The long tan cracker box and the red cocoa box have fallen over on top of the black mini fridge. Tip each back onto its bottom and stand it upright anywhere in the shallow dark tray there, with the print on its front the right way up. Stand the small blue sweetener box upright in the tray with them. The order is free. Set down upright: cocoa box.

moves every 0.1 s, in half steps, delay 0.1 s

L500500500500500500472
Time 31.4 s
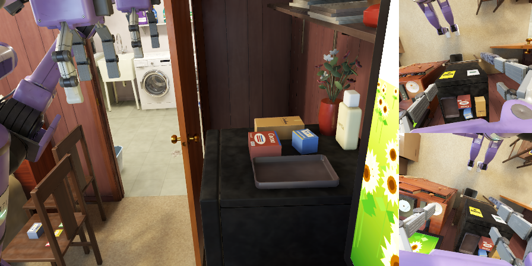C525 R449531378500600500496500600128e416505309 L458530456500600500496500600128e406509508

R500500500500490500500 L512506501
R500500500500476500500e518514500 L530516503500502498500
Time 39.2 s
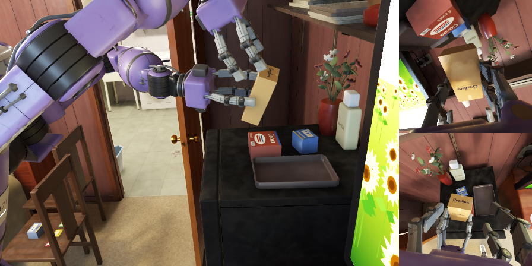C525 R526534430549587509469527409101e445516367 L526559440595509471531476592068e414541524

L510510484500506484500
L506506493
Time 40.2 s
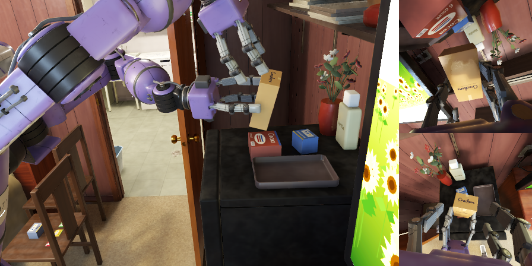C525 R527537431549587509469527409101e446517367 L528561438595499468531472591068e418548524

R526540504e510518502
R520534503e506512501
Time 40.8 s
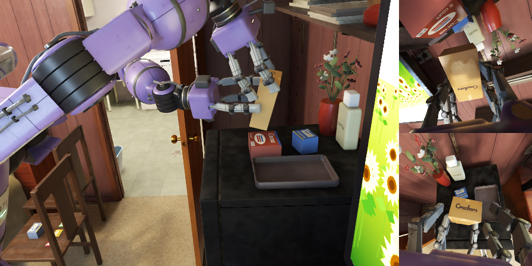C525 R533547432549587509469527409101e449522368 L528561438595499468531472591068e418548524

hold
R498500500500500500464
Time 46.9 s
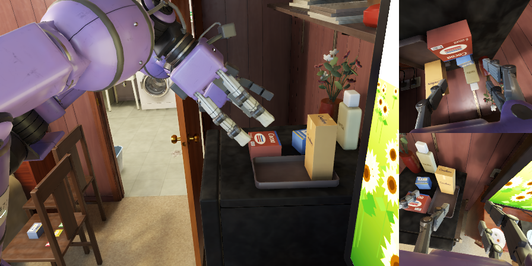C525 R515553386566575496493500400080e435519315 L535572443581558498506496600091e429533507

R423494438e446504433 L545516494494482532500e550496430
R433496445 L544518496494482532500
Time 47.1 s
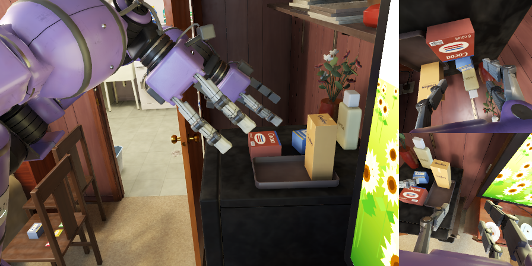C525 R506552379566575496493500400080e428519306 L540573442573568502499498600091e434531500

R449496457 L542516498497482528500
R462498470 L538514497496484526500
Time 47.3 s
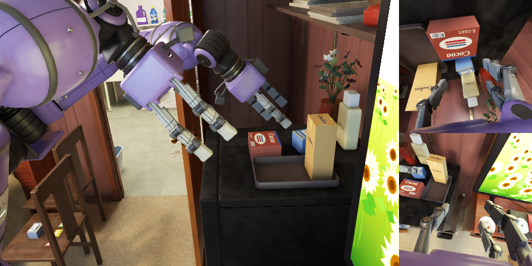C525 R498551372566575496493500400080e423520300 L545575441564577505493500600091e440532492

R479498485 L532510497497488520500
L520508501499492514500
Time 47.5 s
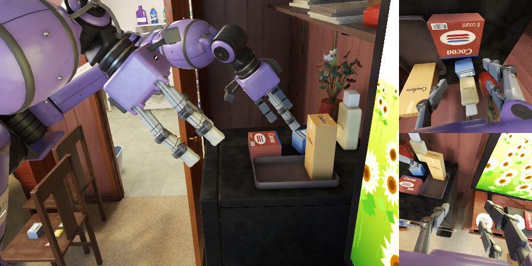C525 R494551369566575496493500400080e419521296 L549577441555583507487500599091e445534483

L510504502
R500500502500500502500 L503500503500498500500
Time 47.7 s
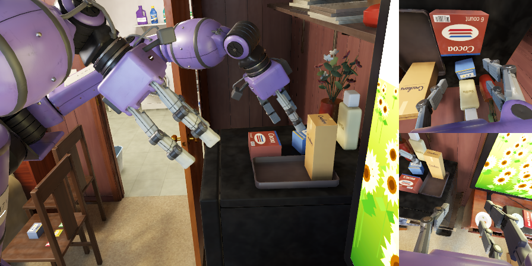C525 R493550368565576496493500400080e419521295 L551578440549587508484500599091e448535477

hold
R500500500
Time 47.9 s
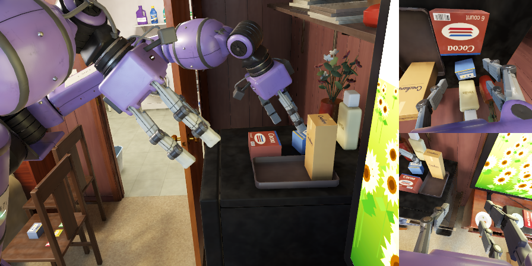C525 R493550368565576496493500400080e419521296 L552578441549587508483500599091e449535476

L504502501
L512518501
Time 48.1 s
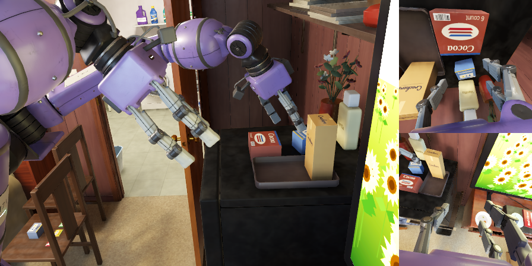C525 R493550368565576496493500400080e419521296 L552578441549587509483500599091e448535476

L522538503
L526546504
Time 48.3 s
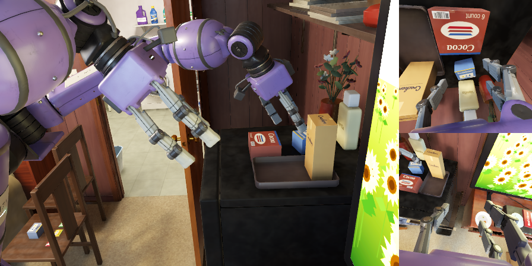C525 R493550368565576496493500400080e419521296 L553579441549587509483500599091e449536476

L526544504
L520534503
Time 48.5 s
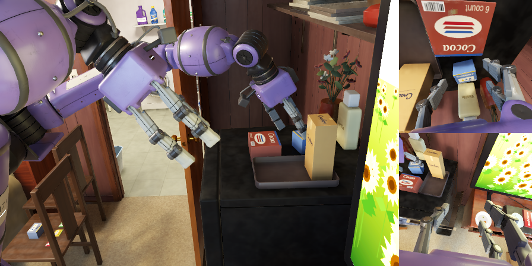C525 R493551368565576496493500400080e419521296 L556585441549587509483500599091e451540474

L514526501
L510518502
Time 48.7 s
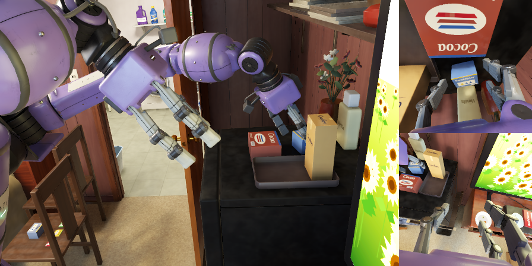C525 R493551368565576496493500400080e419521296 L558589442549587509483500599091e452543473

L508514502e501502494
L506506501
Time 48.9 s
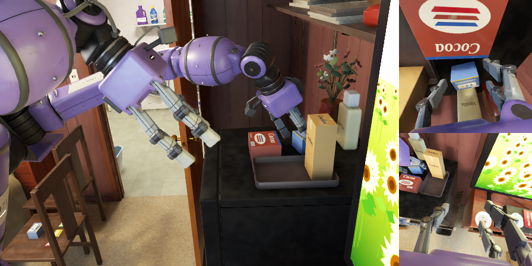C525 R493550368565576496493500400080e419521296 L559591442549587509483500599091e453544472

hold
hold
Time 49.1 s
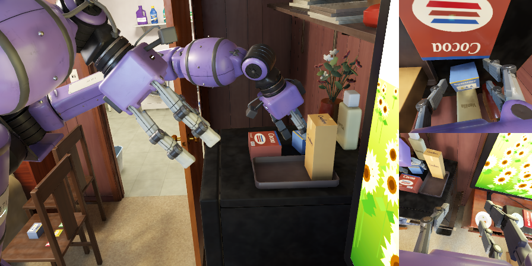C525 R493550368565576496493500400080e419521296 L560592442549587509483500599091e453544471

L498502500500500500466
hold
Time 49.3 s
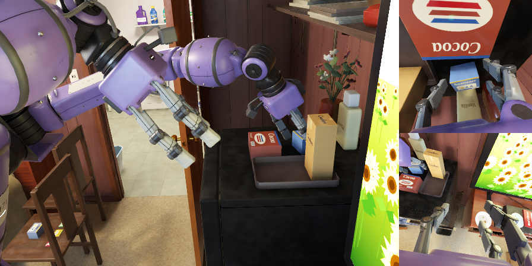C525 R493550368565576496493500400080e419521296 L560592442549587509483500599091e453544471

L500500500
hold
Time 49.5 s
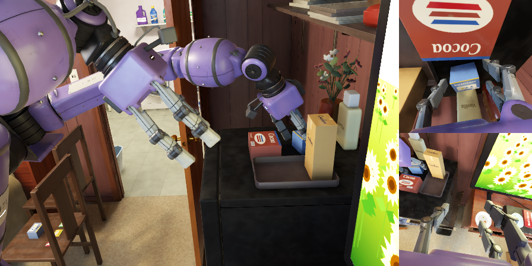C525 R493550368565576496493500400080e419521296 L560592442549587509483500599085e453544472

hold
hold
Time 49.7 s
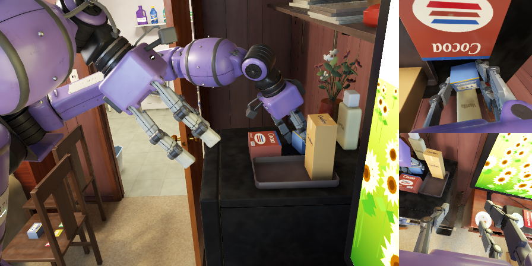C525 R493550368565576496493500400080e419521296 L560592442549587509483500599059e453544471

hold
L500500500500500500497
L500500500
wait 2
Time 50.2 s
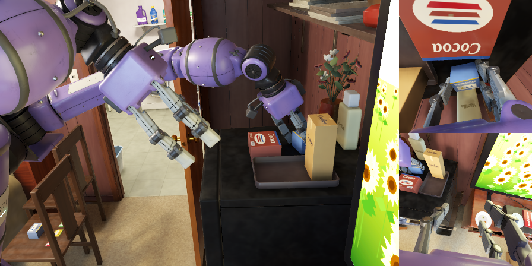C525 R493550368565576496493500400080e419521296 L560592442549587509483500599059e453544471

hold
hold
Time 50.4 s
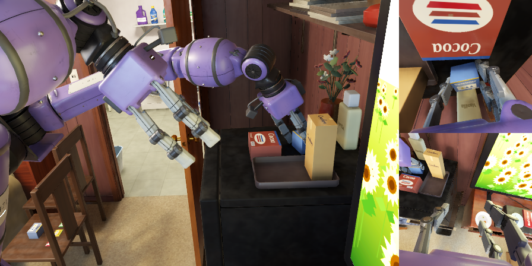C525 R493550368565576496493500400080e419521296 L560592442549587509483500599059e453544471

hold
L500486500500502500500
L500470500500506500500
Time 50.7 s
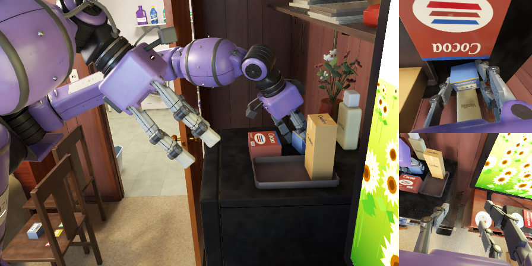C525 R493550368565576496493500400080e419521296 L560592442549587509483500599058e453544471

L493454494500510500500
L483448486500512500500
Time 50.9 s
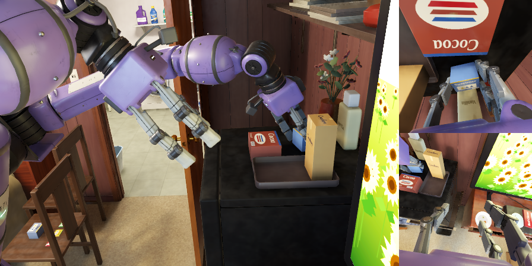C525 R493551368565576496493500400080e419521296 L560589442549587508485500599058e453543471

L461446466500512500500
L439454448500510500500
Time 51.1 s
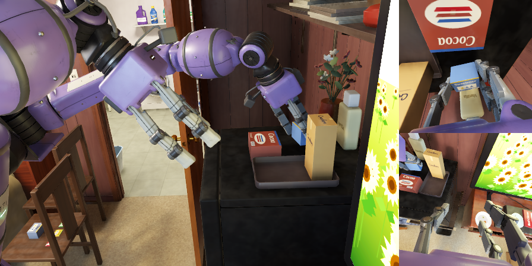C525 R493551368565576496493500400080e419521296 L558583440550587505490500599058e451540472

L427470437500510500500e475458527
L422482433500512500500
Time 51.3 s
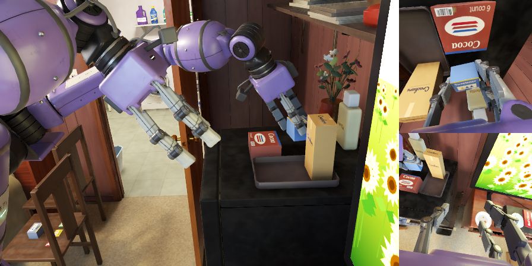C525 R493551368565576496493500400080e419521296 L552578435550586503494500600058e449536476

L420496433500512502500
L422504433500510502500
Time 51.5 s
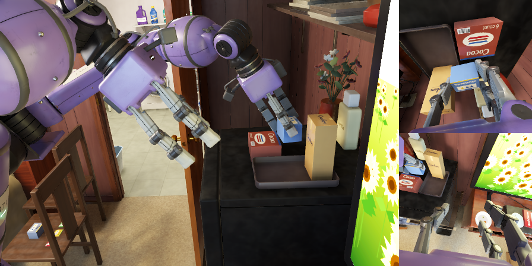C525 R493551368565576496493500400080e419521296 L543576428551586501498499600058e446532479

L435520437500510502500
L452532443500510502500e499494496
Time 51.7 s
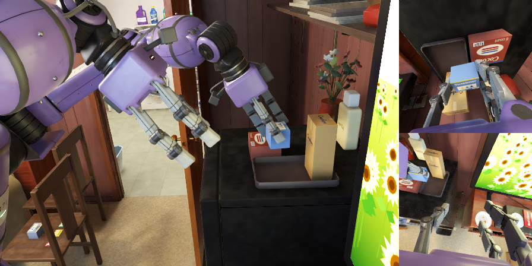C525 R493550368565576496493500400080e419521296 L534576420551586499502499600058e444530481

L488536464
L518526484
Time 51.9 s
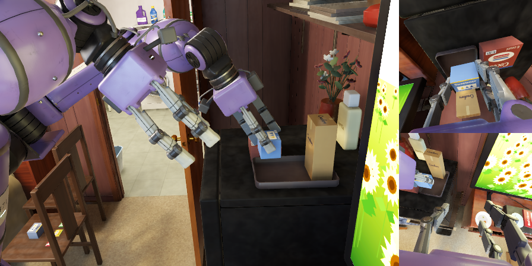C525 R493550368565576496493500400080e419521296 L529579414550586498506499600058e444529480

L519518496
hold
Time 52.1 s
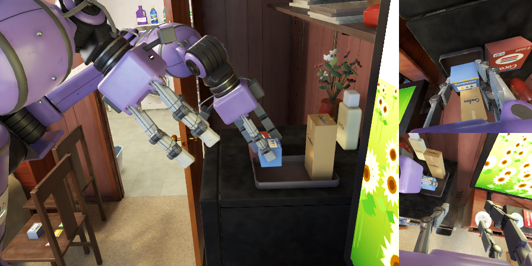C525 R493550368565576496493500400080e419521296 L530582412550587497506499600058e446531478

hold
hold
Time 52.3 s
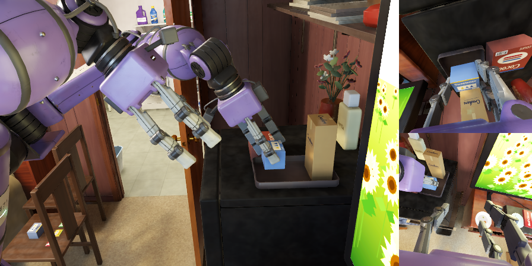C525 R493551368565576496493500400080e419521296 L532583412550587497506500600058e446531478

L500516500
L502532500
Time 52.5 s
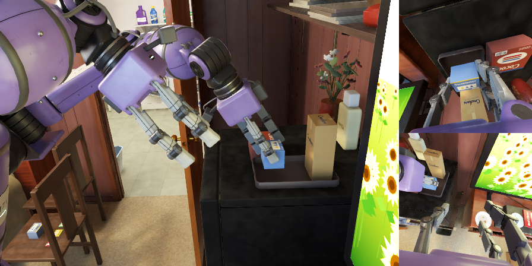C525 R493550368565576496493500400080e419521296 L531583412550587497506500600058e446531478

L502534500
L500524500
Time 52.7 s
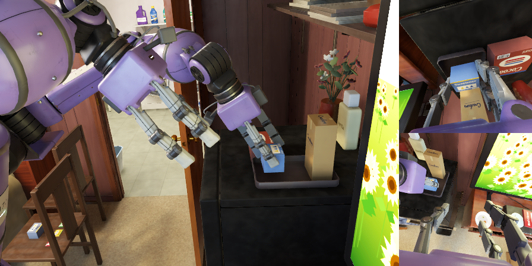C525 R493550368565576496493500400080e419521296 L531586412550587497506500600058e447533478

L498518501
L500514502
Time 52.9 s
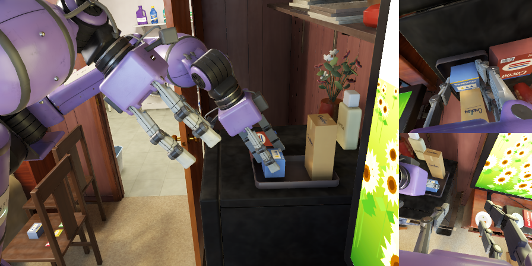C525 R493551368565576496493500400080e419521296 L531589412550587497506500600058e447534479

hold
L500502498
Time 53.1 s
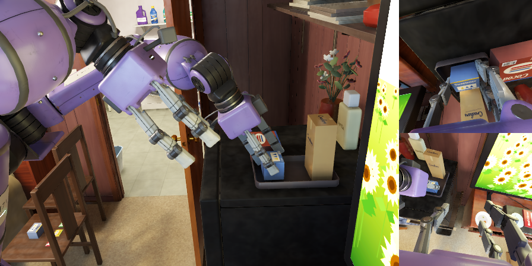C525 R493550368565576496493500400080e419521296 L531591412550587497506500600058e447535479

hold
hold
